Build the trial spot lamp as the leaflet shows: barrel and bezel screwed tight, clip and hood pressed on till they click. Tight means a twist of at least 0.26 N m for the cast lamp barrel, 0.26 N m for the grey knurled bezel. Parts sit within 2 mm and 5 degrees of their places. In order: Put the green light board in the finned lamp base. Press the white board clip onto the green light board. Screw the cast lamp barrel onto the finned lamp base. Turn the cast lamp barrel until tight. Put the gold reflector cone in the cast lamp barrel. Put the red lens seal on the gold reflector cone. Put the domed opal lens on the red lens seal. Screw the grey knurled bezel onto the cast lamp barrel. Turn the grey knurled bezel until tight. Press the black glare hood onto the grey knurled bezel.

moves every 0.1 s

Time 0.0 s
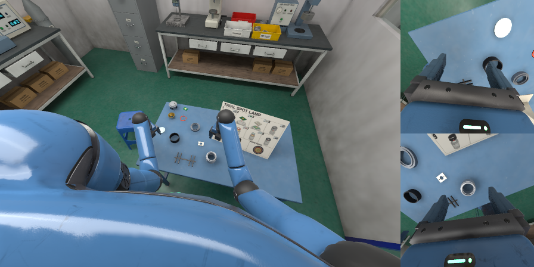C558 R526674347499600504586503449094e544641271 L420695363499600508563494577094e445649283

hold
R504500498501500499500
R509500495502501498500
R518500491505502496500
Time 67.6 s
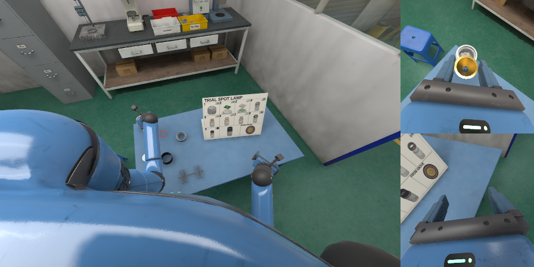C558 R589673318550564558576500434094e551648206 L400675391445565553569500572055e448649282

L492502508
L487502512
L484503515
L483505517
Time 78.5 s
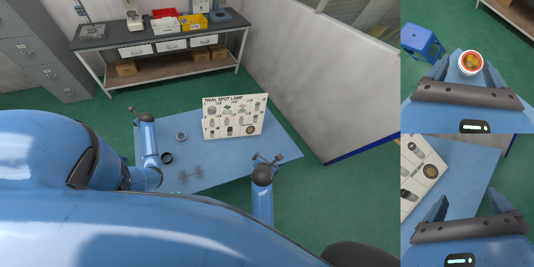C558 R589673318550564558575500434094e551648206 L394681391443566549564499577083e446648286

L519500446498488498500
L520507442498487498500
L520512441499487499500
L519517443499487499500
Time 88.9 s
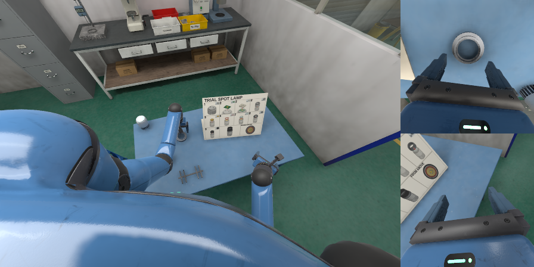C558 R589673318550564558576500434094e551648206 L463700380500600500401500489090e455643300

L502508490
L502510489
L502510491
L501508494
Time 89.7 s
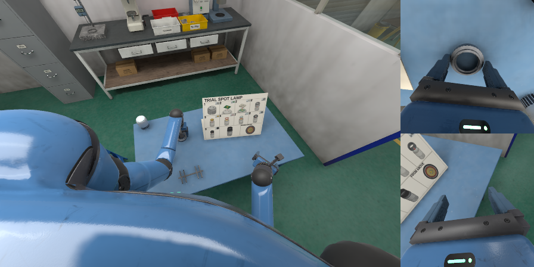C558 R589673318550564558576500434094e551648206 L464706375500600500401500489077e455645295

hold
hold
L500500500500500500460
L500500500500500500460
L500499500500500500460
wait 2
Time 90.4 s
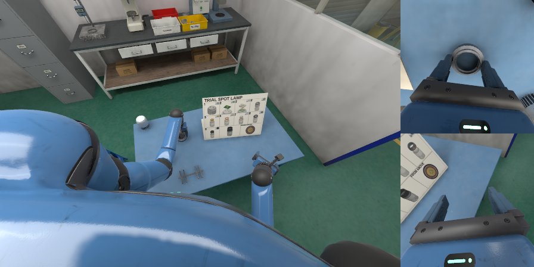C558 R589673318550564558576500434094e551648206 L464706375500600500401500489065e455645295

L500500500500500499460
L500500500500500499490
L500500500500500500490
L500499500500500500490
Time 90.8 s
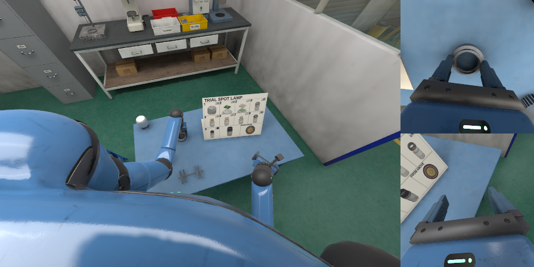C558 R589673318550564558576500434094e551648206 L464706375500600500401500489064e455645295

L500495500
L497490500500494500500
L491485502500485500500
L483481504500475500500
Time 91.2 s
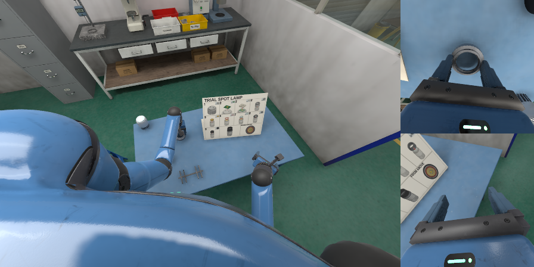C558 R589673318550564558576500434094e551648206 L462701375500600500404500473064e455645295

L476477506500465500500
L471475507500459500500
L469476508500457501500
L468478508500456501500
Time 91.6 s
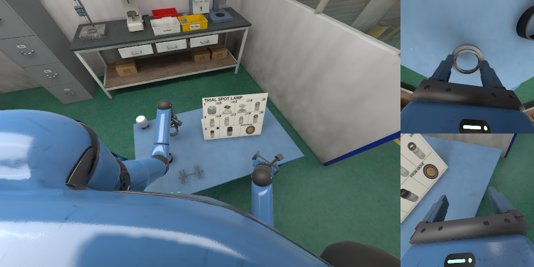C558 R589672318550564558576500434094e551648206 L449690378500600500438500421064e451644299

L468480508500457500500
L467481509500457500500
L466481509500457500500
L466482508500457500500
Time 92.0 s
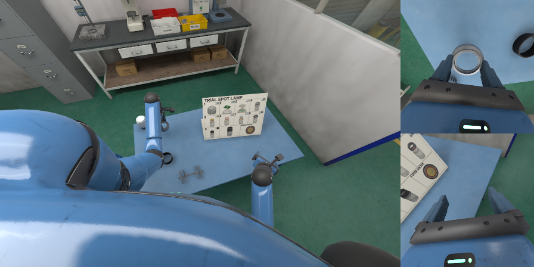C558 R589673318550564558576500434094e551648206 L434682382500600500500500400064e446641304

L465484508500457501500
L465486509500457501500
L465486509500457500500
L464487509500456500500
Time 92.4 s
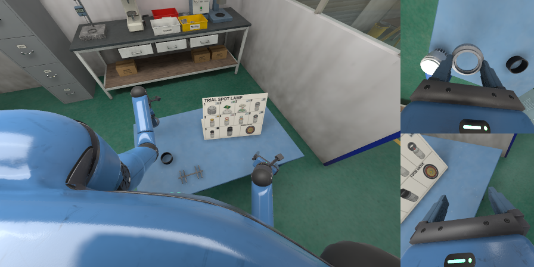C558 R589673318550564558576500434094e551648206 L420676386500600500556500417064e439637311

L463488509500457501500
L463490509500457501500
L463492509500457500500
L466494508500460500500
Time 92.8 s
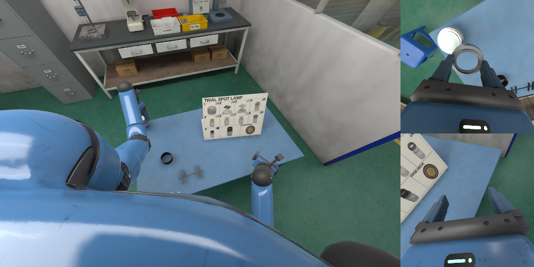C558 R589673318550564558576500434094e551648206 L401672390500600499597499477064e431631317

L472497507500467501500
L480499505500476501500
L486500503501484501500
L493499502501491500500
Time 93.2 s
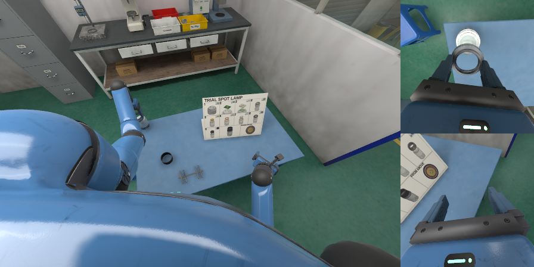C558 R589672318550564558576500434094e551648206 L394672392500600500600500509064e426626320

L498499501
hold
hold
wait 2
L500503502
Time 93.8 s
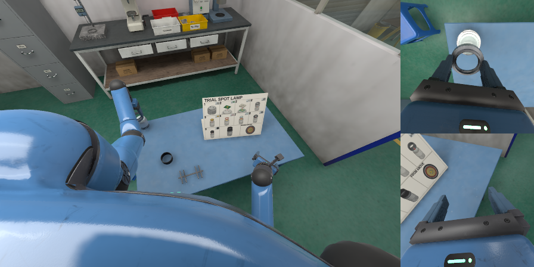C558 R589672318550564558576500434094e551648206 L393672393500600500599500511064e426626321

L499508505
L499512509500499500500
L499514512
L499515512501499500500
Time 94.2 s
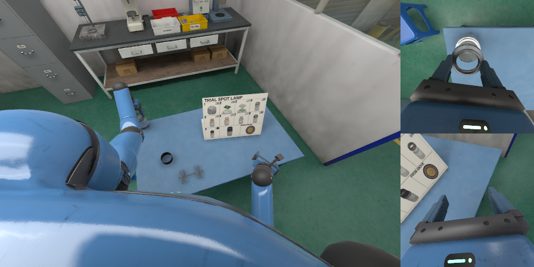C558 R589672318550564558576500434094e551648206 L393677396500600500599500512064e425623324

L499515509
L500511505
L500507501
L500506500
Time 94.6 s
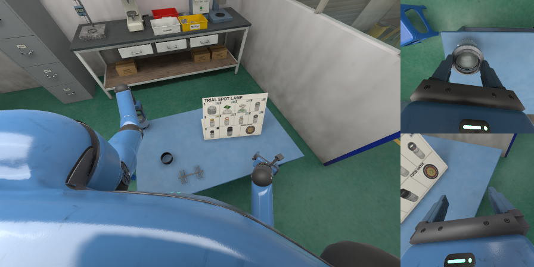C558 R589673318550564558576500434094e551648206 L392683399500600500599500513064e424621325

L500507500
L500505500
hold
hold
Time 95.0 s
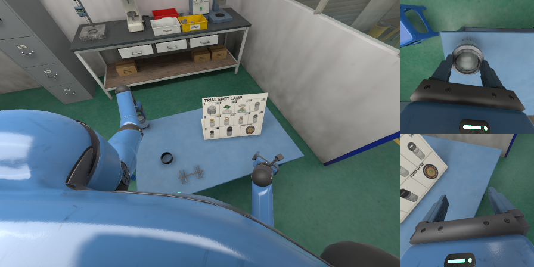C558 R589673318550564558576500434094e551648206 L392684399500600501599500513064e424621326

hold
L500507500499503500500
L500511500499511500500
L500511500500530500500
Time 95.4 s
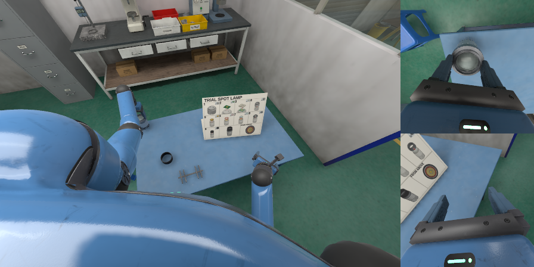C558 R589673319550564558576500434094e551648207 L392684400500600500600500499065e423620327

L500510500500549500500
L499511500500557500500
L499510500500559500500
L499510500500559500500
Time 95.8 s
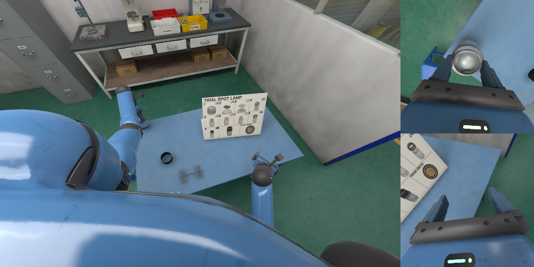C558 R589673319550564558576500434094e551648207 L392684400500600500565500424064e423620327

L499510500500559500500
L499510500500559500500
L499510501500559500500
L499510501500558500500
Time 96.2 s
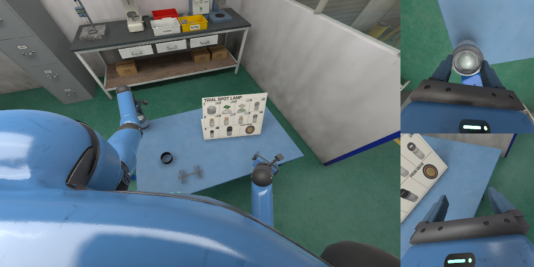C558 R589673319550564558576500434094e551648207 L392684400500600500481500402064e423620328

L499510501500559500500
L499510501500559500500
L499510501500559500500
L499510501500559500500
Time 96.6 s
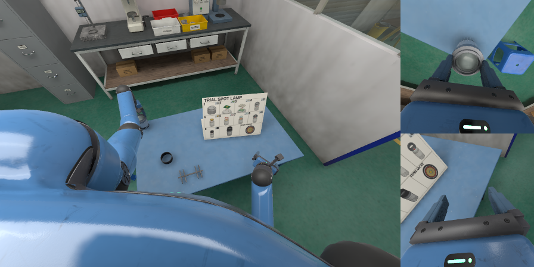C558 R589672319550564558576500434094e551648207 L392684400500600500412500453064e423620327

L499510502500559500500
L500510502500559500500
L500510501500559500500
L500510500500559500500
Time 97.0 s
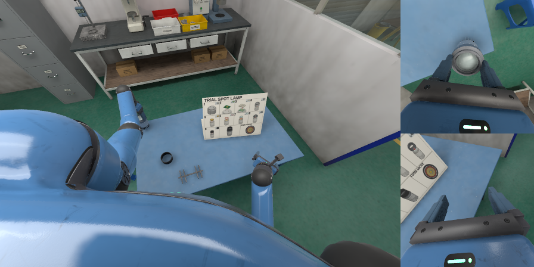C558 R589672319550564558576500434094e551648207 L392684400500600500404500529064e424620327

L500510500500559500500
L500510500500559500500
L500510500500559500500
L501510500500559500500
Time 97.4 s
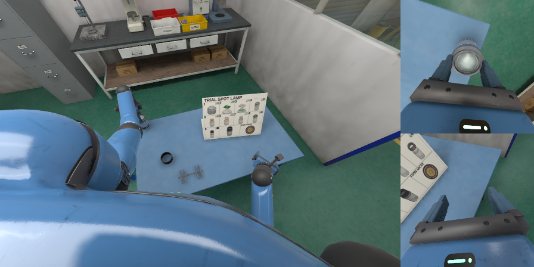C558 R589672319550564558576500434094e551648207 L392684400500600500463500593064e423620327

L501510499500559500500
L501510499500559500500
L501509499500556500500
L501504499500538500500
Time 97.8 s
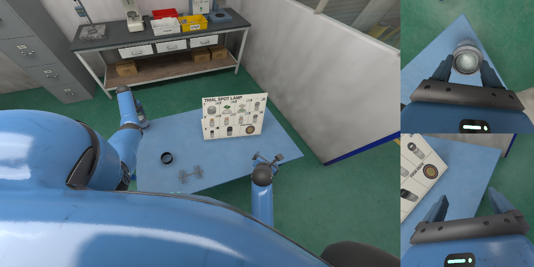C558 R589672319550564558576500434094e551648207 L392684400500600500553500585064e424620327

L501499499500518499514
L500498499500507499510
L500498499500502500500
hold
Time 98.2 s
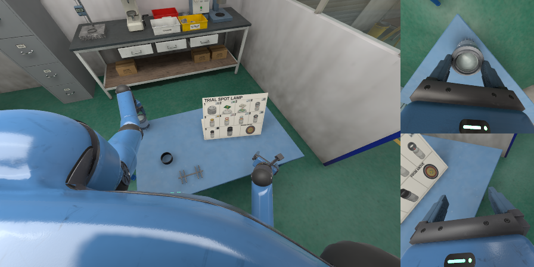C558 R589672318550564558576500434094e551648206 L392684399500600500562500579074e424621325

hold
hold
hold
hold
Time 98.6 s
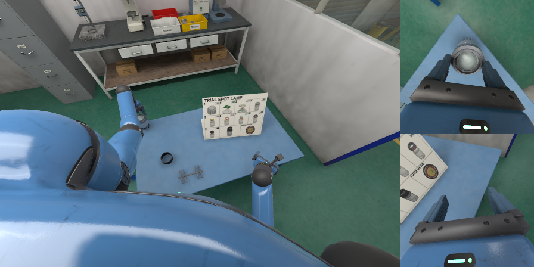C558 R589672318550564558576500434094e551648206 L392684399500600500562500579074e424621326

hold
L500499500500476500500
L500499500500451500500
L500499500500442500500
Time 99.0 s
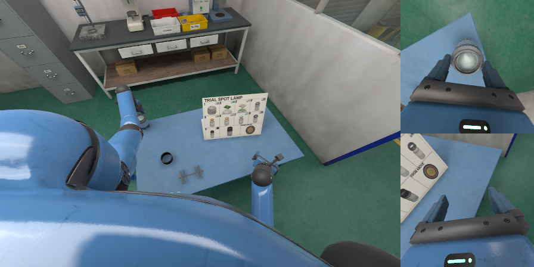C558 R589672318550564558576500434094e551648206 L392684399500600500518500598074e424621326

L500500500500442500500
L500500500500442500500
L500500500500442500500
L500500500500442500500
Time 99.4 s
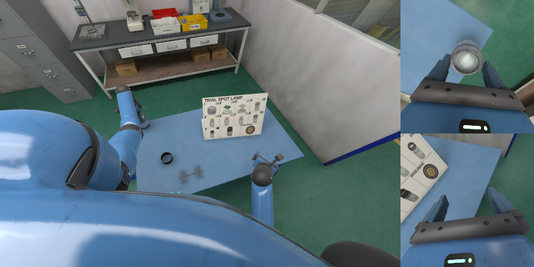C558 R589672318550564558576500434094e551648206 L392684399500600501435500576074e424621325

L500500500500442500500
L500500500499442500500
L500499500499441500500
L500499500500441500500
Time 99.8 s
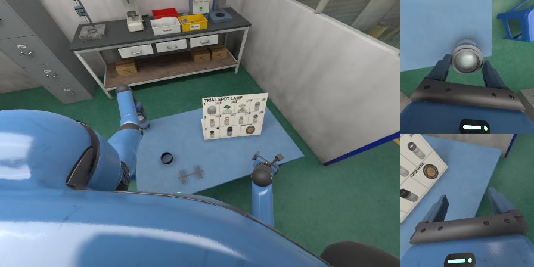C558 R589672318550564558576500434094e551648206 L392684399500600500400500507074e424620326

L500500499500442500500
L500500499500442500500
L499500500500442500500
L500500500500442500500
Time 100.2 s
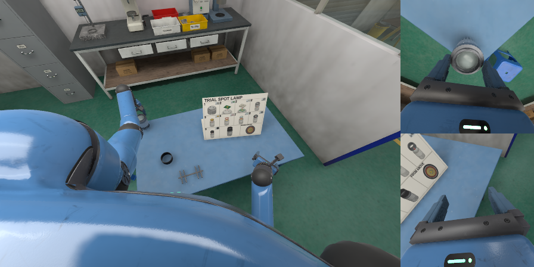C558 R589672318550564558576500434094e551648206 L392684399500600500440500420074e424620326

L500500500500442500500
L500500499500442500500
L500500499500442500500
L500500500500441500500
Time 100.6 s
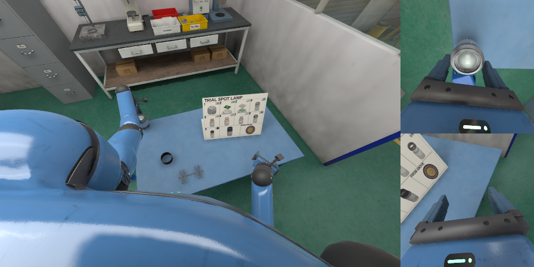C558 R589672318550564558576500434094e551648206 L392684399500600500514500401074e424620326

L500499500500442500500
L500499500500442500500
L500500499500442500500
L500500500500442501500
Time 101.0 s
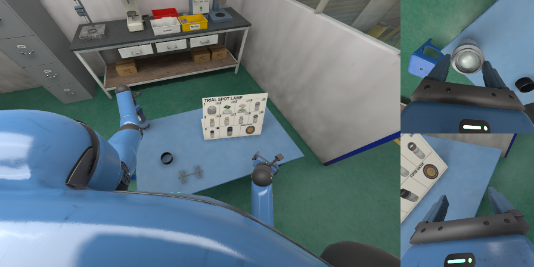C558 R589672318550564558576500434094e551648206 L392684399500600500591500459074e424620326

L501500500500446500460
L501499500500467500460
L500499500500488500460
L500500500500498500460
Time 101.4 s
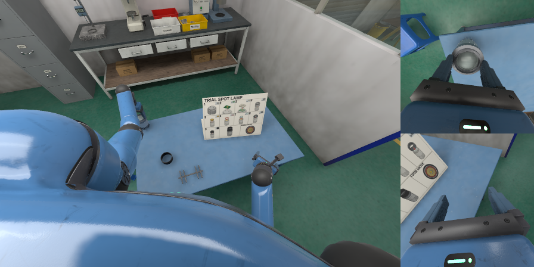C558 R589672318550564558576500434094e551648206 L392684399500600500600500500064e424621326

L499500500500500500490
L500500500500501500490
L500500500500501500490
hold
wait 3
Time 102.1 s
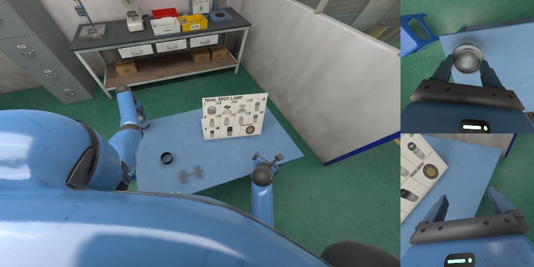C558 R589672318550564558576500434094e551648206 L392684399500600500600500499064e424621326

L499506500500504500500
L499511500500511500500
L500512500500530500500
L500512500500549500500
